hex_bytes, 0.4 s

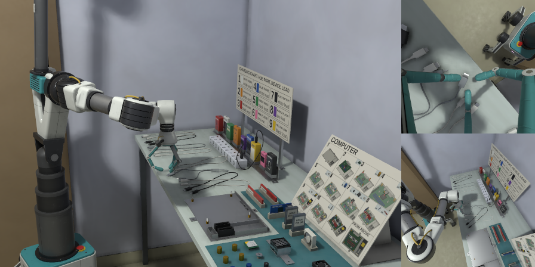R -132 793 1848, 0 100 0, -61 0 79, 35, tips 0 -24 167, 21 12 167, -21 12 167. Base. Camera 796, 0 31 95, 100 -1 0

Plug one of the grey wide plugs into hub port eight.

7F58037D97FB802638D968008418017CB7E780182D7EB802800800800
